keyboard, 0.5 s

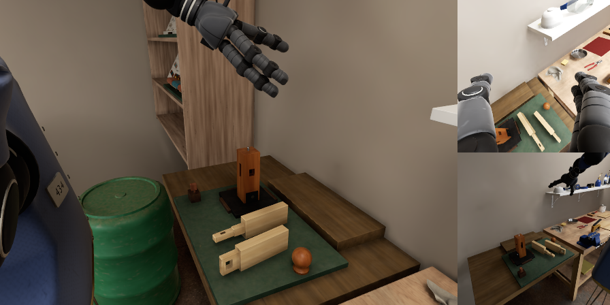R 96 52 612, 85 53 -2, -21 30 -93, 152, tips 0 -92 177, 15 90 178, -15 90 178. Base. Camera 606, -1 38 93, 100 2 0

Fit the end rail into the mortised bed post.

B -43 9 14.5
